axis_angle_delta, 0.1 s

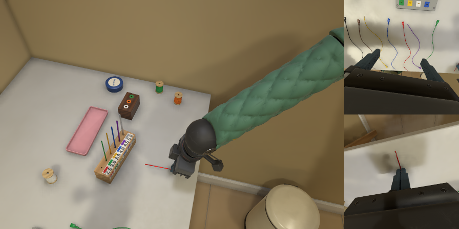R 611 -436 14, 25 5 -97, -20 98 0, 1. L 680 -40 184, 0 0 -100, 0 -100 0, 110. Camera 539 -90 753, 17 -58 -80, -93 -37 7

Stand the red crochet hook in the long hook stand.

right position: -0.1 0.0 0.4; rotation: 0.56 0.27 -0.78 1.9; gripper: 0.0
left position: 0.0 0.0 0.0; rotation: 0.13 0.66 -0.74 0.1
